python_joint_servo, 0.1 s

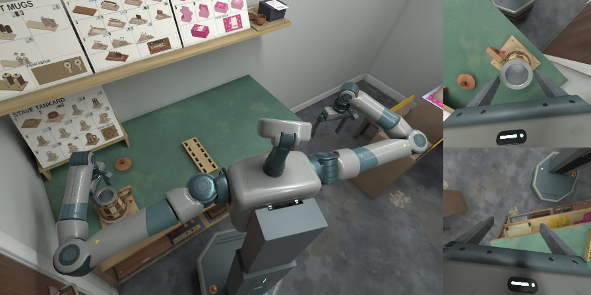R joints 48 88 -21 136 -71 109 -130, 336 -447 297, 0 0 -100, 0 100 0, 128. L joints 104 112 -97 118 88 -97 76, 282 644 176, 0 -1 -100, -94 34 0, 99. Torso joints 753. Base. Camera -361 321 1226, 60 -19 -78, -24 -97 6
right.servo_j([0.838, 1.544, -0.372, 2.365, -1.238, 1.904, -2.276])
right.gripper.move(0.128)
left.servo_j([1.815, 1.953, -1.701, 2.056, 1.542, -1.696, 1.334])
left.gripper.move(0.099)
torso.move(0.753)
base.move(0.000, 0.000, 0.000)

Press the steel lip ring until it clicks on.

right.servo_j([0.836, 1.546, -0.373, 2.366, -1.239, 1.901, -2.277])
left.servo_j([1.815, 1.952, -1.702, 2.055, 1.542, -1.695, 1.334])
left.gripper.move(0.106)
